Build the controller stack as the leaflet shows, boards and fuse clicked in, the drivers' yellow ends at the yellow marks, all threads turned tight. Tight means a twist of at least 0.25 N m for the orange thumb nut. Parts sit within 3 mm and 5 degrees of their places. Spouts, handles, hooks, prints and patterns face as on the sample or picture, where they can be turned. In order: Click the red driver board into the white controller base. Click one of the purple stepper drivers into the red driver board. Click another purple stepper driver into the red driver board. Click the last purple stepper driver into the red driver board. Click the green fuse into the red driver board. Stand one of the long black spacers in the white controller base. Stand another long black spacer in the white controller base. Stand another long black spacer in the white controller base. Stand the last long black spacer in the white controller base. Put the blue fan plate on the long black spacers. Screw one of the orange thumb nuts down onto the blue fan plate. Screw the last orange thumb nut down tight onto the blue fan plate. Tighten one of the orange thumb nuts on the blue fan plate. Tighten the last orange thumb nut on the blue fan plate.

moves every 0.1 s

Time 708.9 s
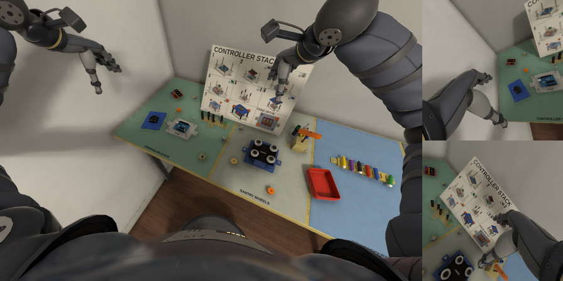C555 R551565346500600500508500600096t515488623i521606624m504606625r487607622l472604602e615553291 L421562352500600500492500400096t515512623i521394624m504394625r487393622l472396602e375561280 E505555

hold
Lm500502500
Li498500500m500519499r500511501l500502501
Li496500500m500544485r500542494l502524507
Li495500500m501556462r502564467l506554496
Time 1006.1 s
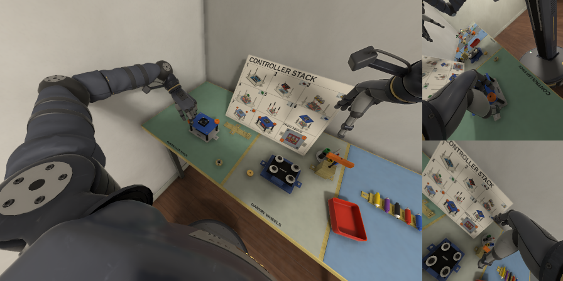C553 R591567319500600500545500589096t515488623i521606624m504606625r487607622l472604602e630554244 L474616364506600493425509565022t514479625i516427625m506457575r490460566l478461559e407555328 E527553

Li499500500
Lt501500500
hold
L501500500
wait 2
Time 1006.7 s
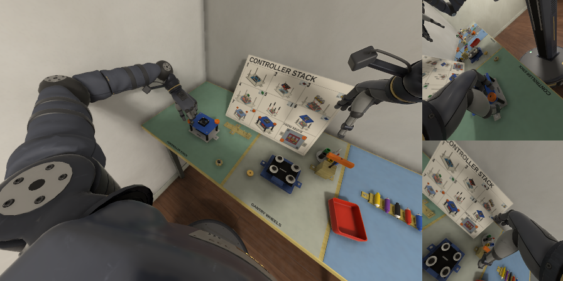C553 R591567319500600500545500589096t515488623i521606624m504606625r487607622l472604602e630554244 L475616364506600493425509565022t515479625i515427625m506457575r490460566l479461560e407555328 E527553

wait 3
L501496500t500507500i500493500
L502493500t500512500i500488500
L502490500
L501491500500499500500i500494500
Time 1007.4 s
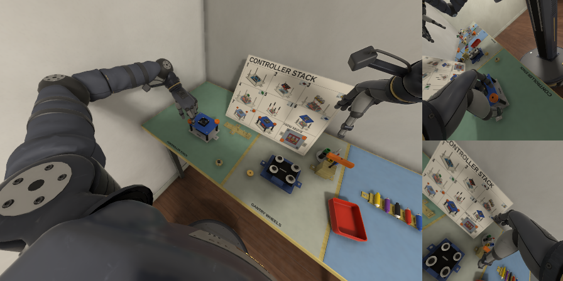C553 R591567319500600500545500589096t515488623i521606624m504606625r487607622l472604602e630554244 L475613364506600493425509565036t515488625i515417625m506457575r490460566l479461560e407555328 E527553

L500494500501497501500
L501497500501495501500
L502497500501490501500
L502496501502485502500
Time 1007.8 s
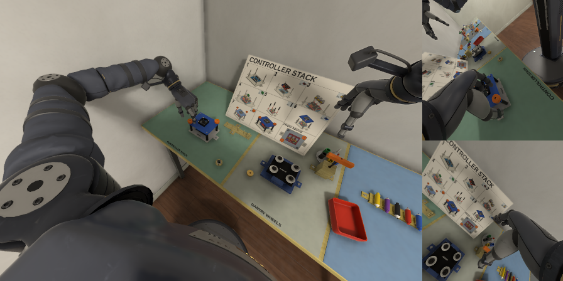C553 R591567319500600500545500589096t515488623i521606624m504606625r487607622l472604602e630554244 L476612364505600494421508561039t515490625i515416625m506457575r490460566l479461560e405554326 E527553

L503496500502481503500
R500500499 L504495500502478503500
L504495501502479503500
L503496501502483502500
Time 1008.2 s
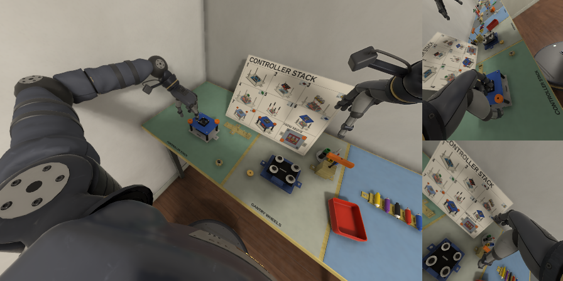C553 R591567319500600500545500589096t515488623i521606624m504606625r487607622l472604602e630554244 L477609365501600499406502533039t515490625i515416625m506457575r490460566l479461560e399553322 E527553

L503497501501488502500
L502498500501493501500
hold
L500500500500499500500
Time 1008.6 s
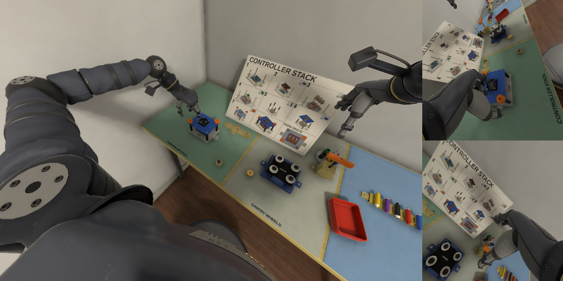C553 R591567319500600500545500589096t515488623i521606624m504606625r487607622l472604602e630554243 L478609365500600500402500521039t515490625i515416625m506457575r490460566l479461560e397552320 E527553

hold
L500500500
hold
Lt500503500i501497501m499500504
Lt500509501i503490501m499495522
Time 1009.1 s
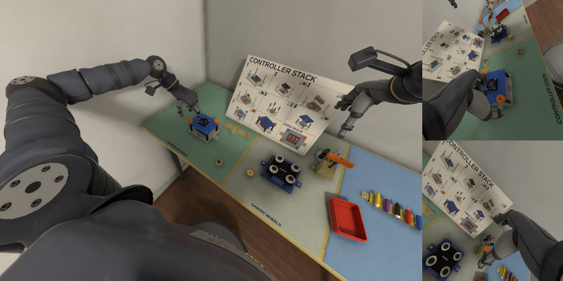C553 R591567319500600500545500589096t515488623i521606624m504606625r487607622l472604602e630554243 L478609365500600500402500521042t515492625i516414626m506457577r490460566l479461560e398552320 E527553

Lt500516500i505486501m498471544
Lt500518498i506483498m500448544
Lt500513498i506488498m498448528
Lm503461508
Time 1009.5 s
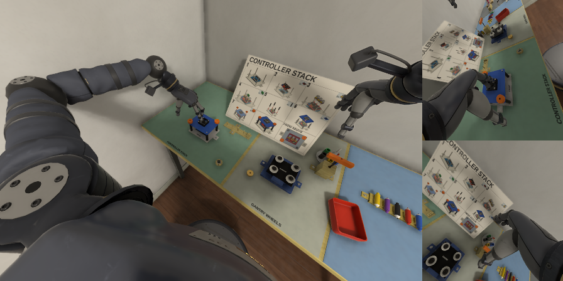C553 R591567319500600500545500589096t515488623i521606624m504606625r487607622l472604602e630554243 L478609365500600500402500521095t515511623i522396625m504407625r490460566l479461560e398552320 E527553

Lm502481501
hold
Lt500497501i500506501m500506500
Lt500488501i500515501m500511500
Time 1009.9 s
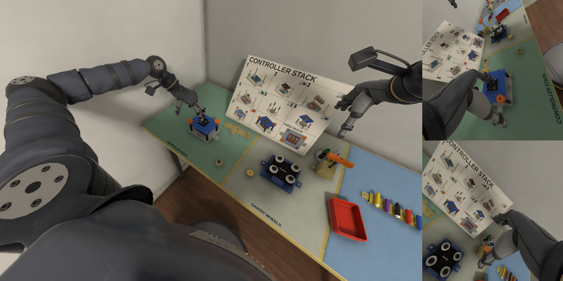C553 R591567319500600500545500589096t515488623i521606624m504606625r487607622l472604602e630554243 L478609365500600500402500521096t515511623i524398625m506398626r490460566l479461560e398552320 E527553

Lt500484501i500514501m500511500
Li500511500m500511500
Lt500490500i500511500m500512500
Lt500487500i500511500m500512500
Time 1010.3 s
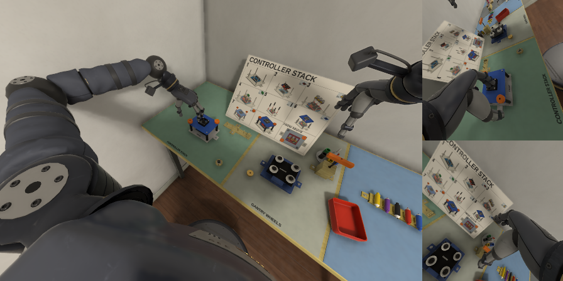C553 R591567319500600500545500589096t515488623i521606624m504606625r487607622l472604602e630554243 L478609365500600500402500521065t515494624i524415626m506413626r490460566l479461560e398552320 E527553

Lt500486500i500511500m500512500
Lt500489500i500512500m500512500
Lt500491500i500505500m500511500
Lt500498500i500506500m500506500
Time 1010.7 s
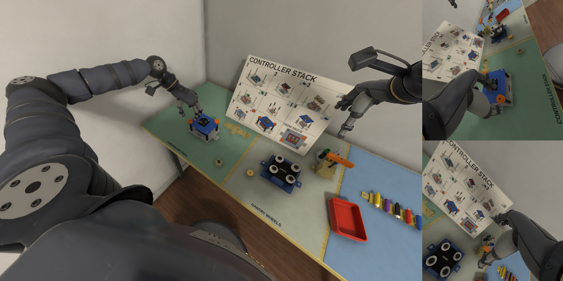C553 R591567319500600500545500589096t515488623i521606624m504606625r487607622l472604602e630554243 L478609365500600500402500521039t515480625i524426626m506427626r490460566l479461560e398552320 E527553

Lt500497500m500503500
Lm500502499
Lt501488498i500506499m500507498r500500498l500500498
Lt501497499i500502499m500502499r499500500l500500499
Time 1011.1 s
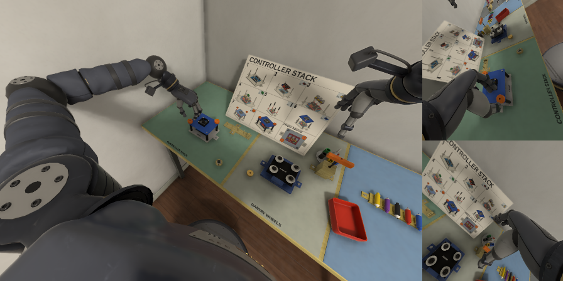C553 R591567319500600500545500589096t515488623i521606624m504606625r487607622l472604602e630554243 L478609365500600500402500521028t515474624i524431625m506432624r490460565l479461559e398552320 E527553

Lt501500500i500499500m500499501l500501500
Lt500504501r500500501l500500501
Lm500498501
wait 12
L499501500
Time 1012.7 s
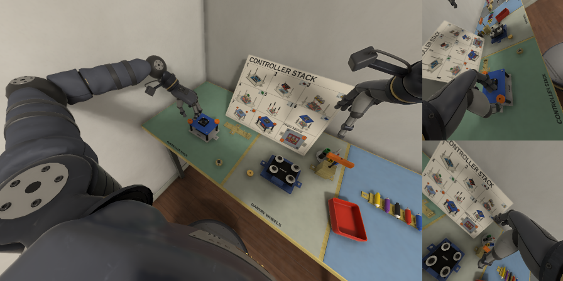C553 R591567319500600500545500589096t515488623i521606624m504606625r487607622l472604602e630554243 L478609365500600500402500521033t515477624i524429625m506429626r490460566l479461560e398552320 E527553

L499503500500500499500
L498506500500500497500
L498508500499500496500
L498507500499500497500
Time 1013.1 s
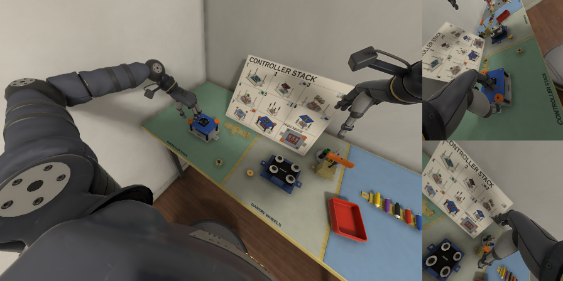C553 R591567319500600500545500589096t515488623i521606624m504606625r487607622l472604602e630554243 L477611365504600499402504521033t515477624i524429625m506429626r490460566l479461560e397553320 E527553

L499507500500501498500
L500508500
L501509500
L501507500
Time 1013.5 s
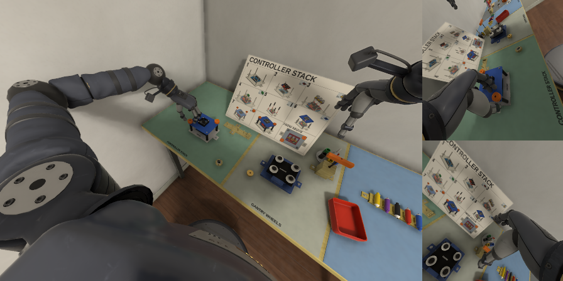C553 R591567319500600500545500589096t515488623i521606624m504606625r487607622l472604602e630554243 L477615365505600499403505522033t515477624i524429625m506429626r490460566l479461560e397554320 E527553

L500505500e501496502
Le501496501
hold
hold
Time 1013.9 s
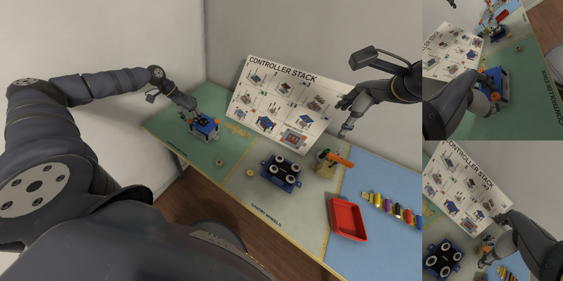C553 R591567319500600500545500589096t515488623i521606624m504606625r487607622l472604602e630553244 L477615365505600499403505522033t515477624i524429625m506429626r490460566l479461560e397553320 E527553

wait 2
Lt500494500i500505500m500506500
hold
L499500499499499498500i500505500m500506500
L499500500499500496500t500495500i500506500m500506500
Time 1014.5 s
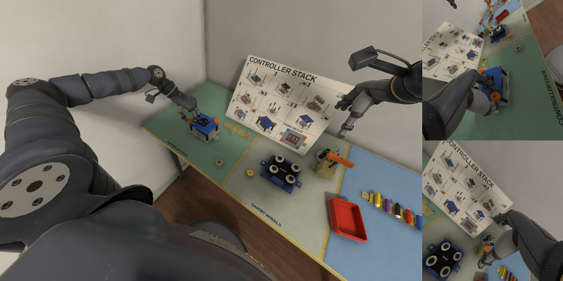C553 R591567319500600500545500589096t515488623i521606624m504606625r487607622l472604602e630554243 L477615365506600499402506521023t515472625i524434626m506435626r490460566l479461560e397553320 E527553

Lt500501500i500505500m500506500
L500501500500502499500i500506500m500506500
L500501500500505500500t500499500i500502500m500502499
L500500500500509500500t501483495i499508497m500508496r500500499l500500499
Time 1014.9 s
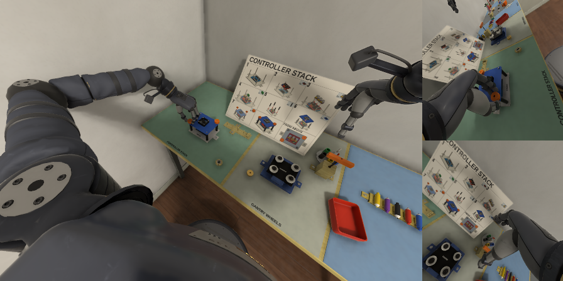C553 R591567319500600500545500589096t515488623i521606624m504606625r487607622l472604602e630554244 L477616365509600498403509523019t515473625i524438626m506439626r490460566l479461560e397554320 E527553

L499500501500515500500t503467488i498514494m499514492r500500497l500500497
L499500501500521500500t505458479i497520491m499520489l501500497
L499500501500524500500t503461480r500500497
L500500501500524500500t502462481i495521491r500500497l501499498
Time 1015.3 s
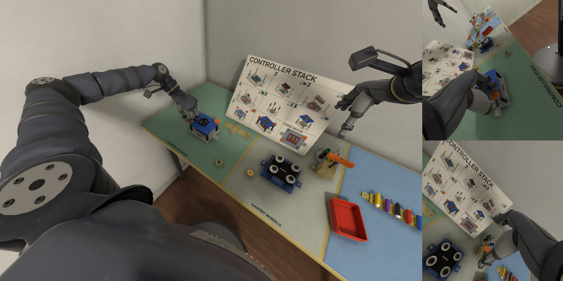C553 R591567319500600500545500589096t515488623i521606624m504606625r487607622l472604602e630554243 L477616365508600496412509546012t518467624i525439625m503441625r490460563l479461557e403555325 E527553

L502499502500524500500t501465482i494521491m504519490l500500498
L503499502500522501500t499466482r500500497l500500498
L503499501500514501500i498524489r500500497l500500498
Lt494466483i498525489m503517491l500499498
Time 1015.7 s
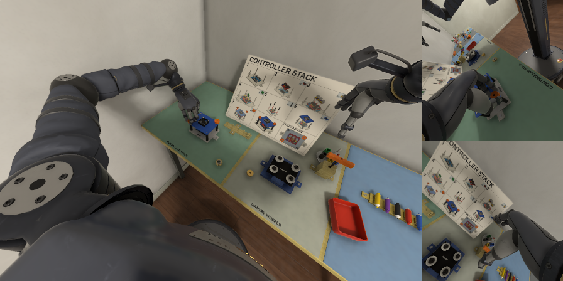C553 R591567319500600500545500589096t515488623i521606624m504606625r487607622l472604602e630553243 L477616366506600494432509573010t524465623i525438626m503443624r490460560l479460554e411556330 E527553

L500499500t492466482r500499497l500499498
Li489516493l500499498
Lt491465482i489517492
Li490519491m501516491r499499499l500499499
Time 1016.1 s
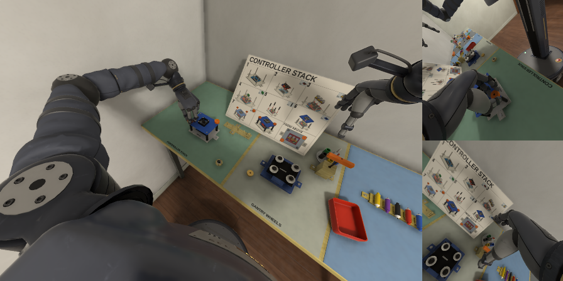C553 R591567319500600500545500589096t515488623i521606624m504606625r487607622l472604602e630553243 L477616366506600494432509573010t522465623i528439625m504442625r491459557l479459552e412556331 E527553

L501499499500501500500t493466482i493523489m501518490l500499499
L501499499500507500500
L502499498500514500500t493467483i494522491r500499499e513496508
L501500499500518500500t493465482i496524489m497519490
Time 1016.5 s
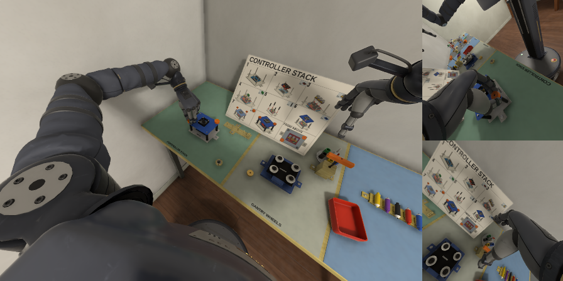C553 R591567319500600500545500589096t515488623i521606624m504606625r487607622l472604602e630553244 L477615366505600493440509579014t521468624i523438625m509440625r490458556l478458551e414556332 E527553

L499500500500517500500t492463481i497523490m497517491r500498499
L498500500500511500500
R499500500 Lt490464482m499518491r500499500
Lt489464482m499517492
